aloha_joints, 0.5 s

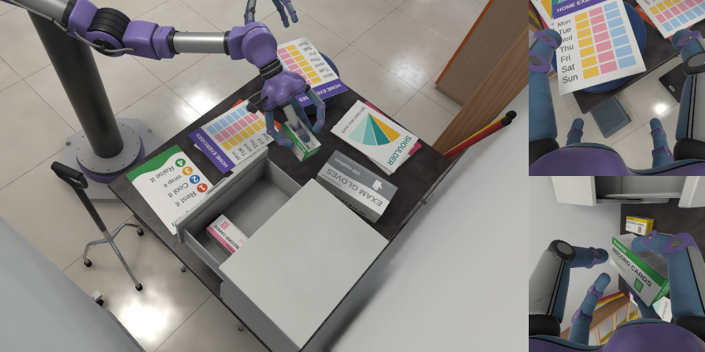R joints 58 -12 46 -15 -73 -80, 943 -211 1049, 70 -33 -63, -13 81 -56, 56, tips 0 -32 176, 49 -6 178, -6 44 178, -29 0 175. L joints 12 32 91 90 -82 97, 672 325 897, 52 -54 -67, -36 -84 40, 195, tips 0 110 179, 110 0 179, 0 -110 179, -110 0 179. Camera 973 -899 1949, -9 50 -86, 94 33 10
[0.215, 0.553, 1.583, 1.570, -1.427, 1.699, 1.00, 0.000, 0.110, 0.179, 0.110, 0.000, 0.179, 0.000, -0.110, 0.179, -0.110, 0.000, 0.179, 1.008, -0.202, 0.808, -0.256, -1.277, -1.390, 0.29, 0.000, -0.032, 0.176, 0.049, -0.006, 0.178, -0.006, 0.044, 0.178, -0.029, 0.000, 0.175]

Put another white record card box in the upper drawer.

[0.215, 0.553, 1.583, 1.569, -1.428, 1.699, 1.00, 0.000, 0.110, 0.179, 0.110, 0.000, 0.179, 0.000, -0.110, 0.179, -0.110, 0.000, 0.179, 1.121, -0.037, 0.822, 0.111, -1.536, -1.483, 0.21, 0.000, -0.031, 0.176, 0.038, 0.000, 0.176, 0.000, 0.034, 0.175, -0.029, 0.000, 0.175]
